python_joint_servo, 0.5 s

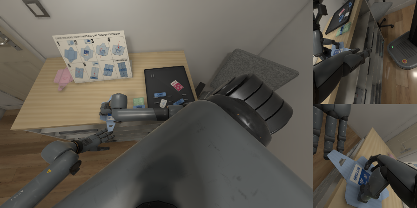R joints 12 18 -51 98 8 -54 3, 489 23 864, 15 -10 -98, 62 78 1, 29, tips 16 15 109, 27 78 110, 6 44 65, -13 42 57. L joints 19 71 -68 126 45 -43 -17, 358 191 857, 5 26 -96, -17 95 25, 47, tips 71 -87 87, 34 -146 93, 6 -156 98, -22 -148 92. Torso joints 795. Base. Camera 101 -38 1529, 36 -27 -89, -61 -79 0
right.servo_j([0.209, 0.312, -0.892, 1.712, 0.137, -0.938, 0.061])
right.gripper.move(0.029)
right.move_thumb(0.016, 0.015, 0.109)
right.move_index(0.027, 0.078, 0.110)
right.move_middle(0.006, 0.044, 0.065)
right.move_ring(-0.013, 0.042, 0.057)
left.servo_j([0.332, 1.243, -1.186, 2.202, 0.791, -0.749, -0.304])
left.gripper.move(0.047)
left.move_thumb(0.071, -0.087, 0.087)
left.move_index(0.034, -0.146, 0.093)
left.move_middle(0.006, -0.156, 0.098)
left.move_ring(-0.022, -0.148, 0.092)
torso.move(0.795)
base.move(0.000, 0.000, 0.000)

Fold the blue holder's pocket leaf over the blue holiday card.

right.servo_j([0.197, 0.296, -0.827, 1.750, 0.135, -0.962, 0.124])
right.gripper.move(0.035)
right.move_thumb(0.017, 0.011, 0.111)
right.move_index(0.027, 0.081, 0.112)
right.move_middle(0.006, 0.044, 0.073)
right.move_ring(-0.013, 0.041, 0.065)
left.servo_j([0.335, 1.236, -1.189, 2.201, 0.780, -0.758, -0.304])
left.move_middle(0.006, -0.157, 0.097)
left.move_ring(-0.023, -0.148, 0.093)
